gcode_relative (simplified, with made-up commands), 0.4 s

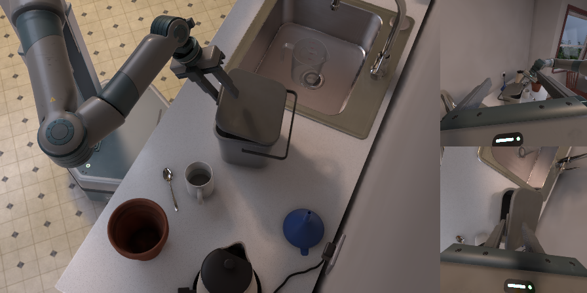R 547 -354 242, 49 -3 -87, 87 -7 50, 46. L 537 53 515, 21 -98 -7, -96 -22 18, 128. Camera 644 -1118 1390, -7 47 -88, 99 12 -2

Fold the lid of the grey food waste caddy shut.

T1 G91 G1 X-10.5 Y0.4 Z-23.5
T2 G91 G1 X0.0 Y-0.1 Z0.0
